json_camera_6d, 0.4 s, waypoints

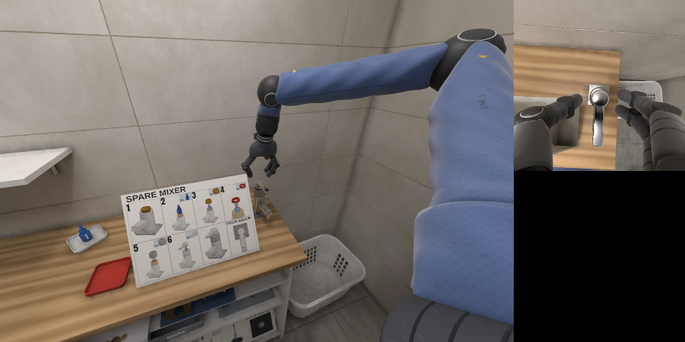R 10 6 806, -10 69 72, 94 -16 29, 57, tips 0 -40 177, 15 39 178, -15 39 178. Base. Camera 616, 0 -88 -48
{"arm": {"position": [0.010, 0.006, 0.806], "rotation": [-0.312, -0.707, 0.635, 0.945, -0.160, 0.287], "gripper": 0.057, "thumb": [0.000, -0.040, 0.177], "index": [0.015, 0.039, 0.178], "middle": [-0.015, 0.039, 0.178]}, "base": [0.000, 0.000, 0.000]}

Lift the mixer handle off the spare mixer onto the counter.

{"arm": {"position": [0.011, 0.027, 0.818], "rotation": [-0.304, -0.708, 0.637, 0.947, -0.154, 0.281], "gripper": 0.057, "thumb": [0.000, -0.041, 0.177], "index": [0.015, 0.039, 0.178], "middle": [-0.015, 0.039, 0.178]}, "base": [0.000, 0.000, 0.000]}
